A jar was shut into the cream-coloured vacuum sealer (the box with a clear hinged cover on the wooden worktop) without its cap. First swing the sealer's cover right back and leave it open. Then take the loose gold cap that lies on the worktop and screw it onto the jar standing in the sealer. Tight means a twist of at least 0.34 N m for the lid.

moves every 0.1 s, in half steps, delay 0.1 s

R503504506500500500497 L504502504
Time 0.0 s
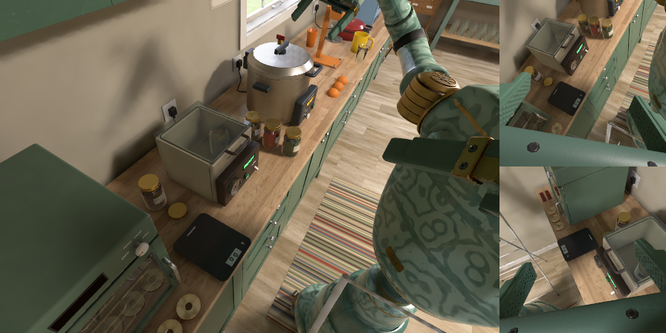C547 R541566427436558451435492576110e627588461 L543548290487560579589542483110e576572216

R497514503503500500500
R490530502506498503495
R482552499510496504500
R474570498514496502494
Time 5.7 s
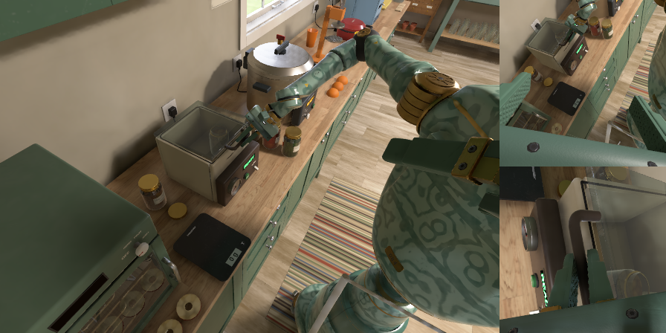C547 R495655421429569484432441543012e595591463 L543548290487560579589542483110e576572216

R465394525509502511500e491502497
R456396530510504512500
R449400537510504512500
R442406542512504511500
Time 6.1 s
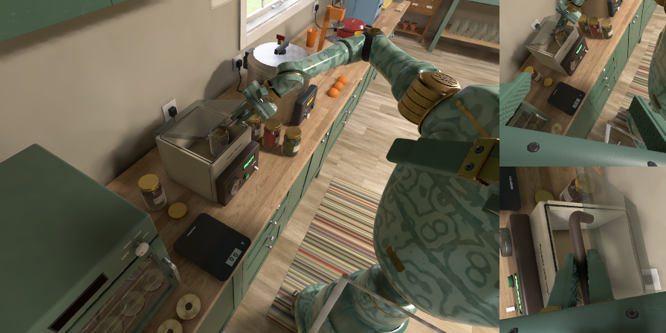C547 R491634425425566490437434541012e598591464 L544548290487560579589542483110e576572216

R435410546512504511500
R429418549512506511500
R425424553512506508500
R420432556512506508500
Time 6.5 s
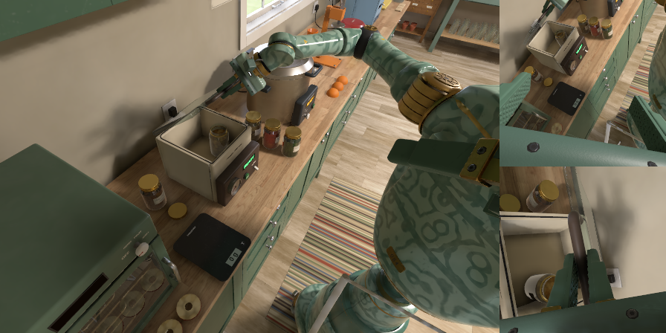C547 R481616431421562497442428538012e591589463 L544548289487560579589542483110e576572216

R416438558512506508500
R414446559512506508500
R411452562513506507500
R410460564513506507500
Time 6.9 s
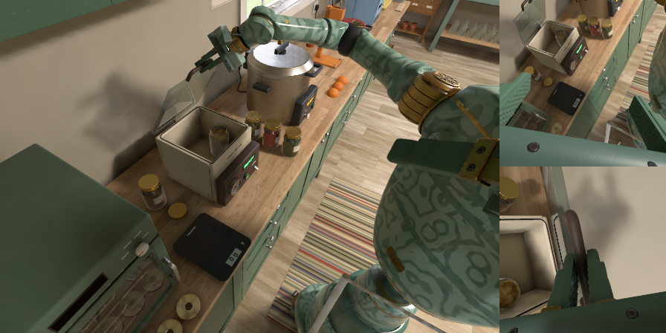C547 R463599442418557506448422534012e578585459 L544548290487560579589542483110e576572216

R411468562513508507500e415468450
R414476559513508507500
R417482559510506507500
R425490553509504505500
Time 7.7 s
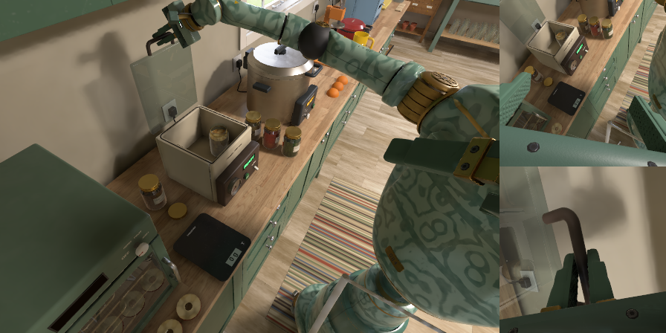C547 R431591464416551521456415529012e546578436 L543548290487560579589542483110e576572216

hold
hold
hold
hold
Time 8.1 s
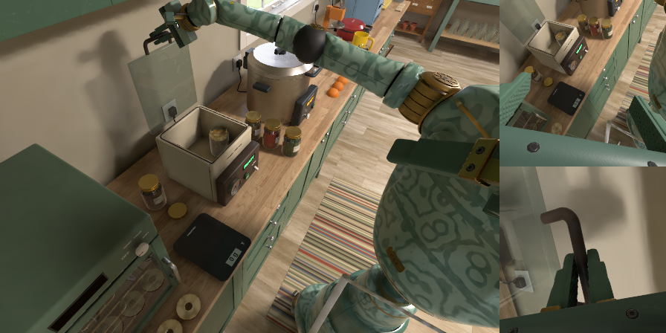C547 R429591465416550522456415529012e543578432 L544548289487560579589542483110e576572216

hold
R495496509501500501515
hold
hold
R497504506
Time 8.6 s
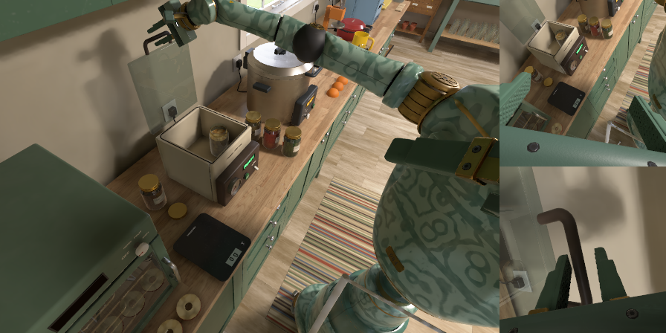C547 R429590465416550523457414528027e543577431 L543548290487560579589542483110e576572216

R511494502
R532482498
R552482486501496499503
R564490470507490493500
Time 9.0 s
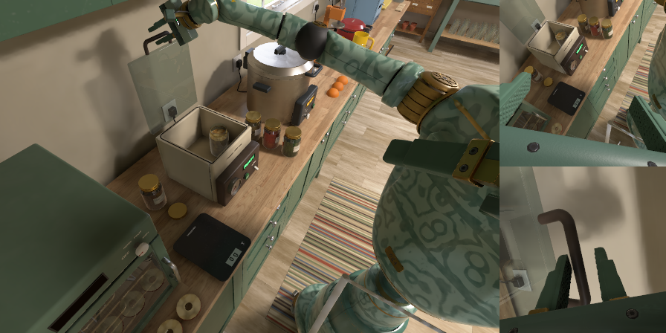C547 R431588464416549523457414528027e547577437 L543548290487560579589542483110e576572215

R555514450515484487508
R529548431525478482500
R512572420532472478507
R507578419535470475500
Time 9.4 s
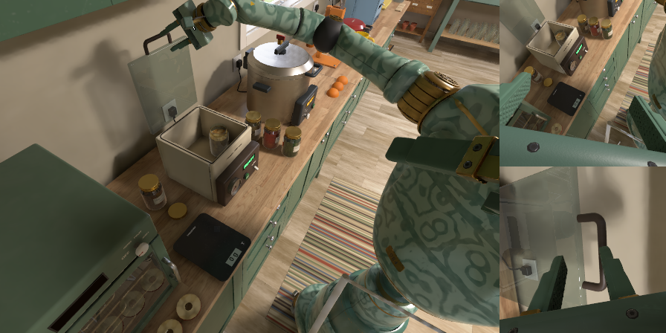C547 R442590453418553520448415512038e559578448 L544548290487560579589542483110e576572215

R509576420533470476507
R510574422532470475500
R510574422532470475507
R509574420533470476500
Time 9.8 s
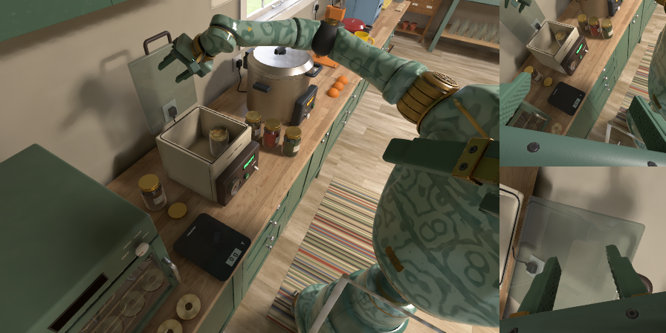C547 R444606435424562518435427479051e556579446 L543548290487560579589542483110e576572216

R507574422533472476507
R509572423533472476500e449490446
R510574425532472478507e449486441
R510570425532472478500e445490432
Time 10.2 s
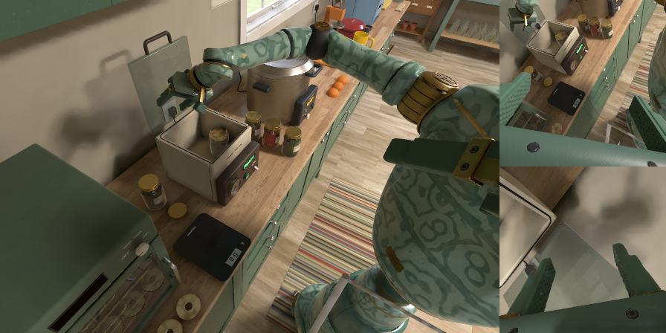C547 R445622417432571519432449447065e550580440 L543548290487560579589542483110e576572216

R509570423533472476507
R509570423533470476500
R509574429530472479506
R509582435529476481500
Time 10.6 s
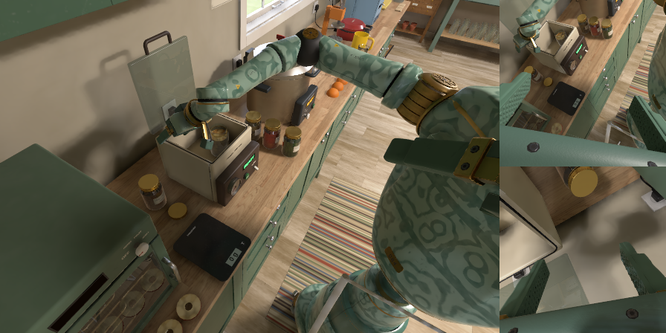C547 R447637400440576524440476424079e540579428 L543548290487560579589542483110e576572216

R508586447524480484500
R506590464515486490500
R505588480508492494500
R504578493503496497500
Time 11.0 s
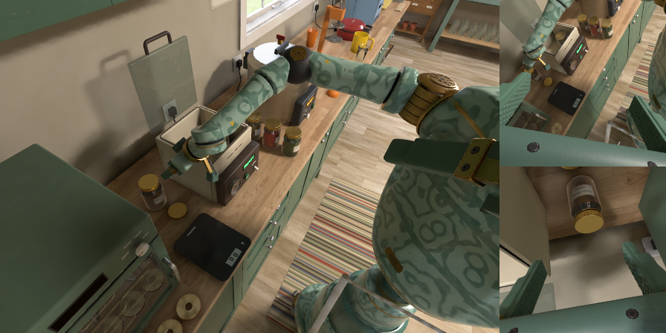C547 R448656387445579529451497413085e533585415 L543548290487560579589542483110e576572216

R503562500501498499503
R503548503
R504530501
R503514503
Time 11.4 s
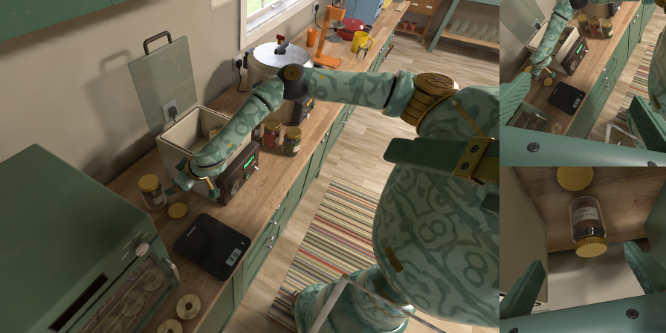C547 R448670386446579530452500412088e531594410 L543548290487560579589542483110e576572216

R502504504499500501500
hold
hold
hold
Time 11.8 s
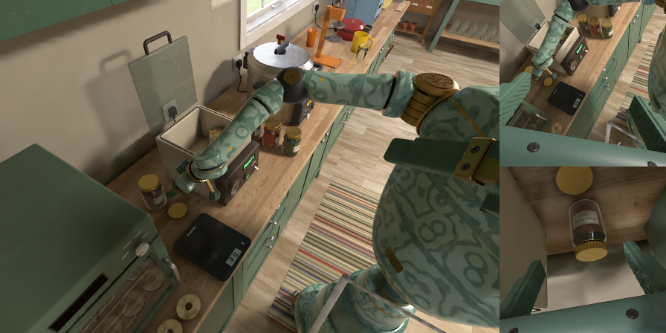C547 R448672386446579529452500412088e531595410 L543548290487560579589542483110e576572216

hold
hold
R504500504
R506500503
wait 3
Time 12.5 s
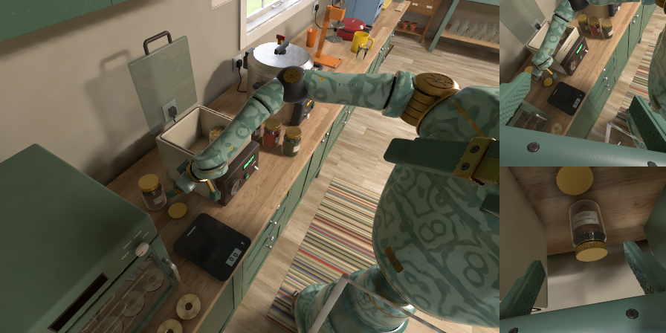C547 R448672386446579529452500412088e531594410 L543548290487560579589542483110e576572216

R503506503 L503506506
R503516503e492516476 L500516506e520514475
R503532503e492530476 L500530506e525526474
R503546506e489540476 L502544504e520542475
R502556504e488548475 L502554504e518552475
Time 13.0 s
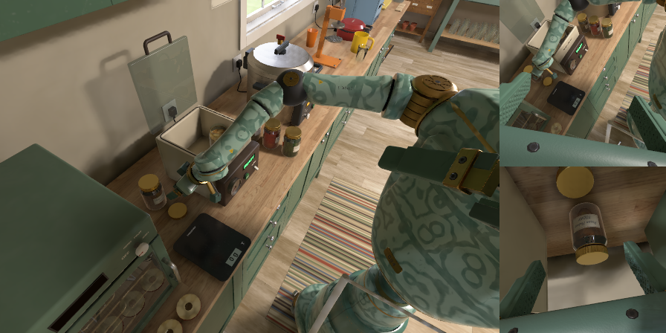C547 R448675386446579529452500412088e531598410 L543552290487560579589542483110e577574214

R500556503e488548475 L502554504e516554477
R503550503e488546478 L502550504e513554480
R503544503e488542481 L503546506e512550481
R504546504e488544481 L503546506e512552481
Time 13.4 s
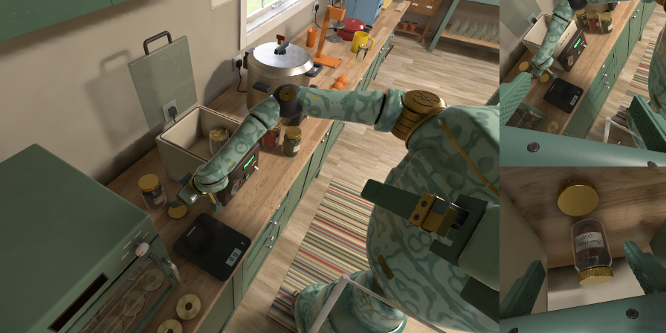C547 R448687386446579529452500412088e530607410 L543563290487560579589542483110e578584212

R503546503e488544481 L503546506e509552481
R502544504e488542481 L502544504e509550481
R502536504e488536483 L502536504e511544483
R503524503e488528486 L504526504e509536487
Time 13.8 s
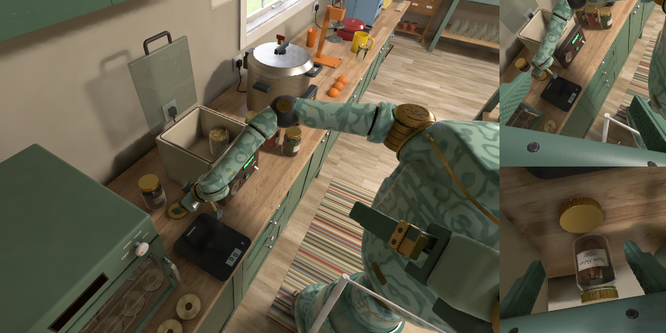C547 R448696386446579529452500412088e529616410 L543573290487560579589542483110e578593211

R501502501 L503504500
hold
R501516501 L497504497
hold
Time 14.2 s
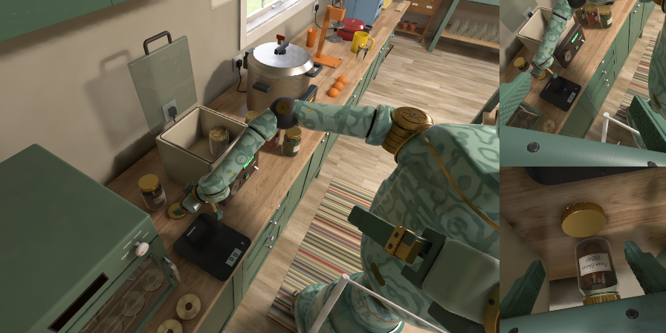C547 R449697386446579529452500412088e529618410 L543574290487560579589542483110e578594211

R501502501 L500502503
L501502501
Le526498478
Le546478469
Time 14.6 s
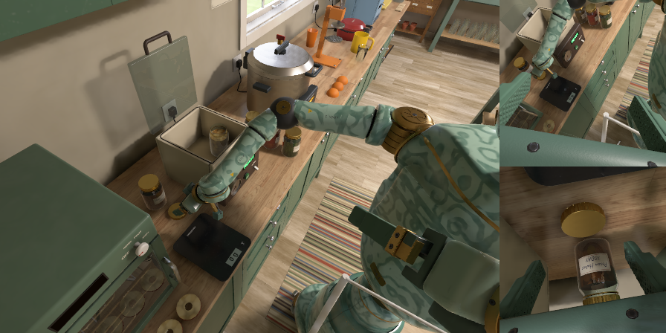C547 R449697386446579529452500412088e529618411 L543574290487560579589542483110e578594211

Le553472467
Le551472471
L504500507e553468476
Le553468478
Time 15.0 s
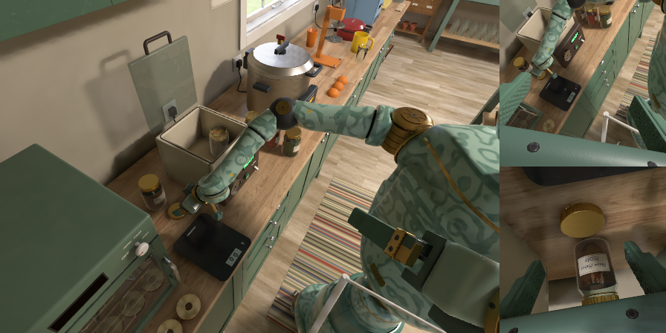C547 R449697386446579529452500412088e529618411 L543574290487560579589541483110e586587207

Le549470483
Le548470487
Le545472490
Le541474494
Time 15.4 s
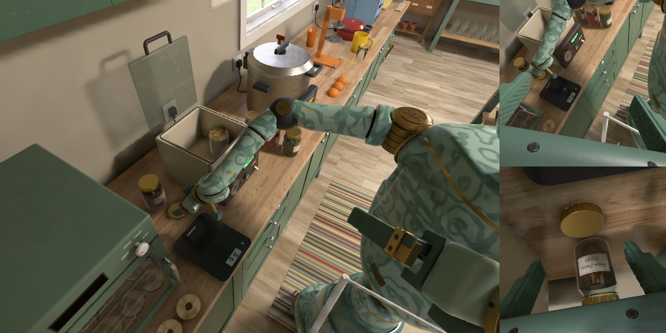C547 R449697386446579529452500412088e529617411 L543574290487560579590541483110e595577206

hold
hold
hold
R493516504
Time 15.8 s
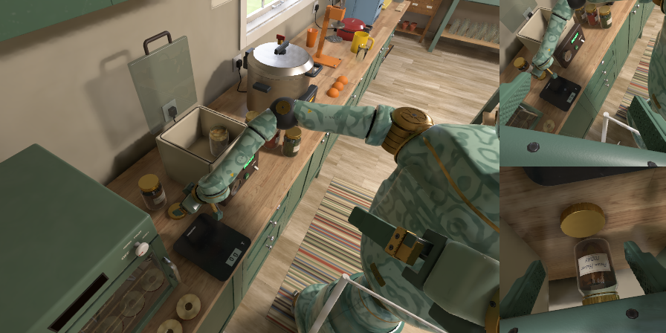C547 R449697386446579529452500412088e529618411 L543574290487560579590541483110e599572207

R483532509500500500497
R476548514
R469556515
R469558515500498500500
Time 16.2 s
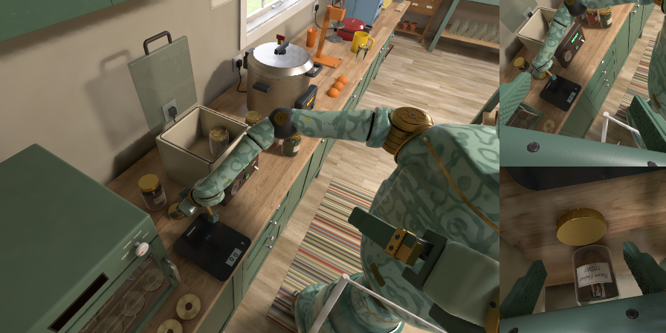C547 R445703387446579529452500412085e528623406 L543574290487560579590541483110e599572207

R474552514
R481540512
R489530509
R496516507
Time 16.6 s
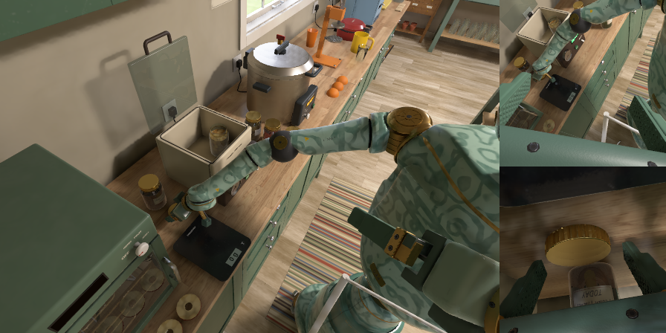C547 R438715390446579529453500412085e529635396 L543574290487560579590541483110e599572207

hold
hold
hold
hold
hold
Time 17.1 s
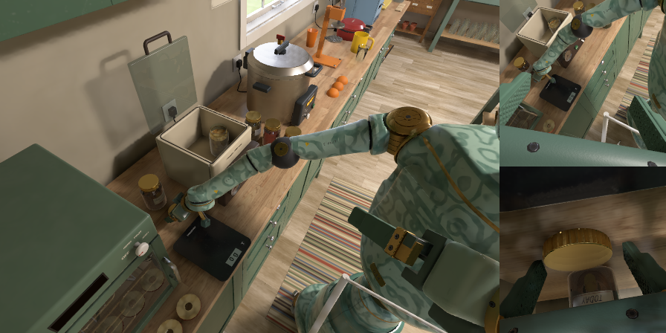C547 R437717391446579529453500412085e530638392 L543574290487560579590541483110e599572207

R507502501
hold
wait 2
R506504505500500500495
R506508508500500500491
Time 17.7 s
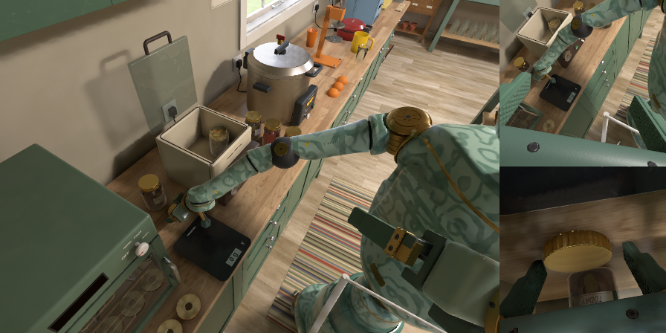C547 R438717391446579529453500412085e530638392 L543574290487560579590541483110e599572207

hold
R506506505
hold
hold
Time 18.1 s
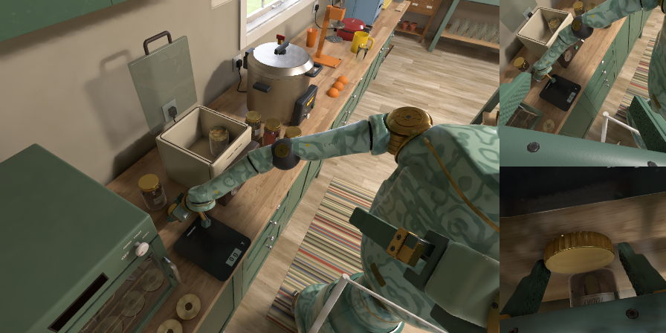C547 R438717391446579529453500412076e530639392 L543574289487560579590541483110e599572207

R506504505501500499460
R506504505501500499460
R507504507501502499490
R507504507501502499490
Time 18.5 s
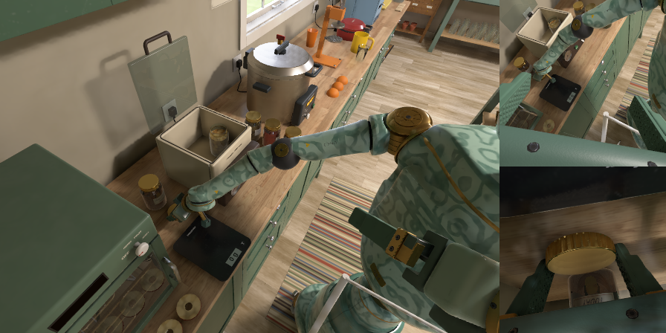C547 R437717391446579528453500412068e530639392 L543574289487560579590541483110e599572207

R506504505501500499490
hold
hold
R507504507
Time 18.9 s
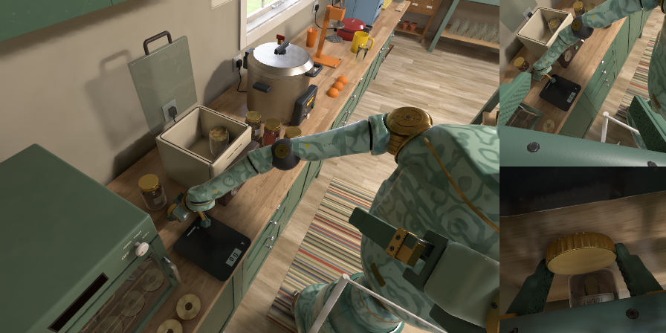C547 R437717391446579528453500412068e530639391 L543574289487560579590541483110e599572207

hold
hold
hold
R506486505
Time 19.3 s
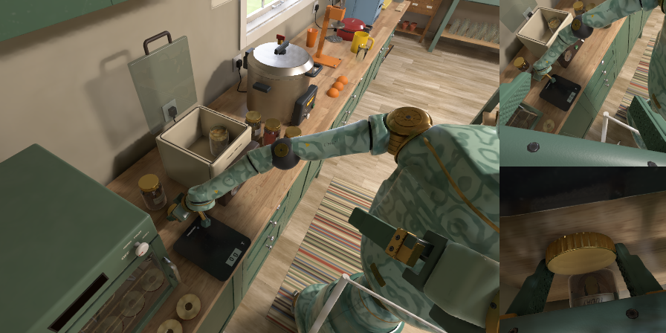C547 R437717391446579528453500412068e530639392 L543574289487560579590541483110e599572207

R507464504
R509436503
R513416501
R513402501500502500500
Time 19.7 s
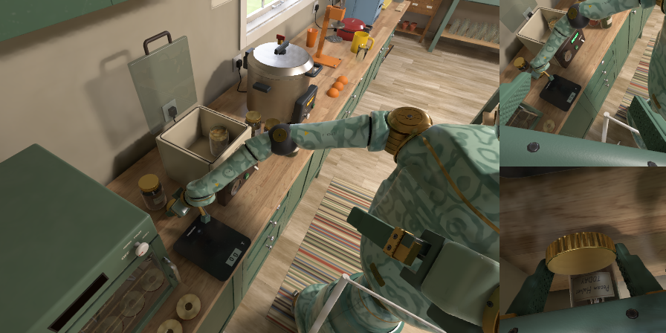C547 R438710391446579529453500412068e528631399 L543574290487560579590541483110e599572207

R511398500500504500500
R509396503500510500500
R507394504500520500500
R504400504500528500500
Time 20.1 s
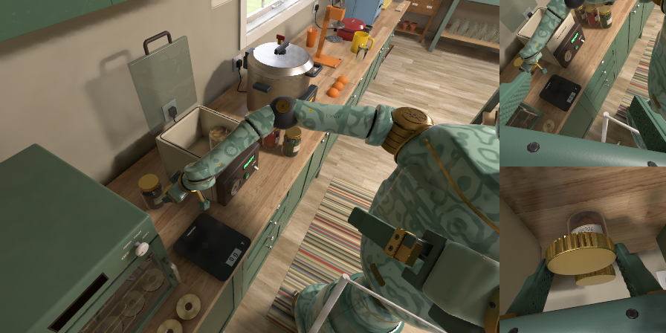C547 R440688390446579531450500413068e528615408 L543574290487560579590541483110e599572207

R503406503500534500500
R503410506500538500500
R504410507501540501500
R510420515501538501500
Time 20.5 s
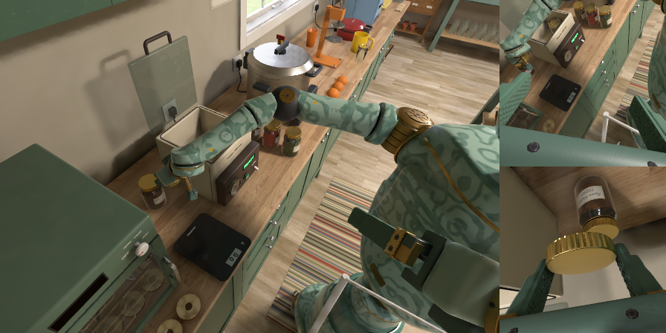C547 R440667390455579542431500427068e527604403 L543574290487560579590541483110e599572207

R518434528499538501500
R530456550499538501500
R540478568500538500500
R549502585500536500500
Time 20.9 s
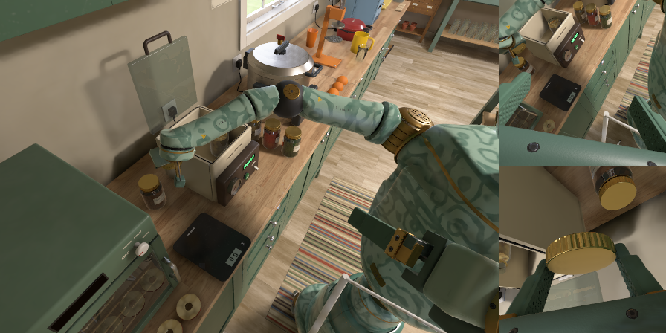C547 R444653397470579554412500452068e527598399 L543574289487560579590541483110e599572207

R555518596500534500500
R557524600500532500500
R557524597500532500500
R557526597501534499500
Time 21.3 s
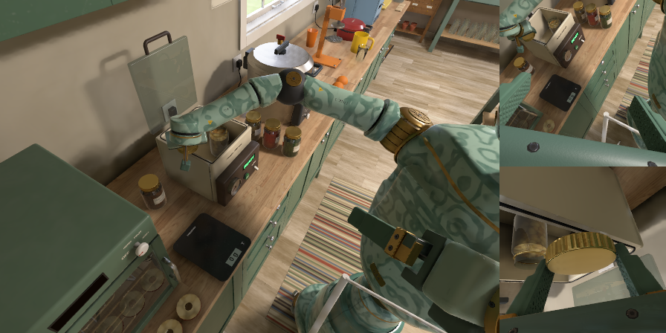C547 R455656417485579559403500476068e530596410 L543574290487560579590541483110e599572207

R555524596500532500500e511516535
R554524594500530500500e513520536
R552524590500530500500
R545522578500526500500
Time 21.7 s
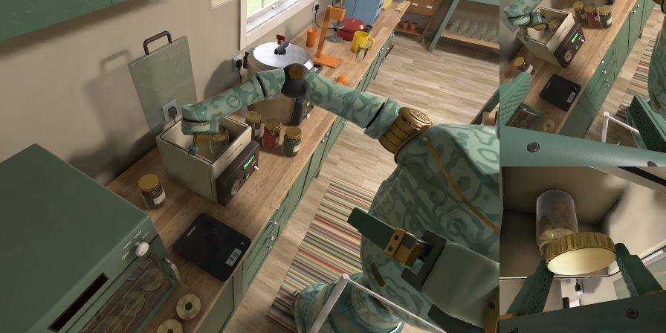C547 R466660437499579562400500499068e535599422 L543574290487560579590541483110e599572207

R539518564500522500500
R531514548500516500500
R522510535500512500500
R512506519
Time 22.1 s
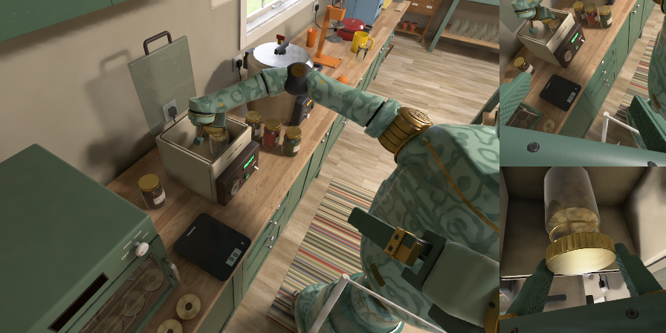C547 R474664449509579561401500514068e539601429 L543574290487560579590541483110e599572207

hold
R500502503
hold
R502504504
